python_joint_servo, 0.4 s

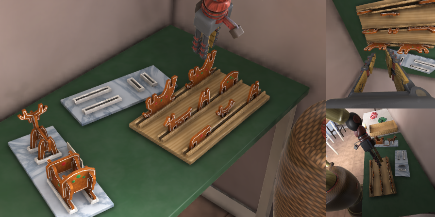R joints -19 -19 44 108 -38 43 52, 483 36 218, 29 -35 -89, 13 94 -32, 32. Torso joints 192. Camera -186 1104 997, 47 -62 -63, -78 -63 4
arm.servo_j([-0.339, -0.325, 0.768, 1.882, -0.667, 0.754, 0.900])
arm.gripper.move(0.032)
torso.move(0.192)

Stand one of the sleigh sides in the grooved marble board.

arm.servo_j([-0.282, -0.282, 0.778, 1.808, -0.615, 0.808, 1.113])
